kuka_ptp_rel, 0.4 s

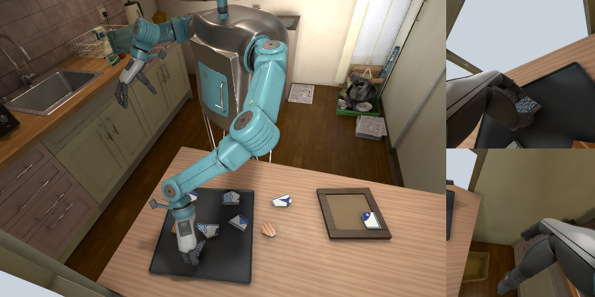R joints 93 22 -70 123 62 -111 89, 407 -48 326, 0 0 -100, 100 0 0, 96, tips 15 -12 123, 21 106 124, 4 106 125. L joints 89 42 -124 79 -126 70 -56, 532 407 36, 1 2 -100, -38 -93 -2, 34, tips 15 -22 124, 21 -70 126, 4 -71 125. Torso joints 408. Base. Camera 560 730 765, -37 -60 -71, -79 60 -10

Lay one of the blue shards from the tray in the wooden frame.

R: PTP_REL {A1 -0.01, A2 0.00, A3 -0.01, A4 -0.05, A5 -0.02, A6 0.03, A7 -0.04}
L: PTP_REL {A1 4.05, A2 2.26, A3 0.82, A4 3.89, A5 1.29, A6 3.30, A7 -1.92}
L: GRIP(19.3)
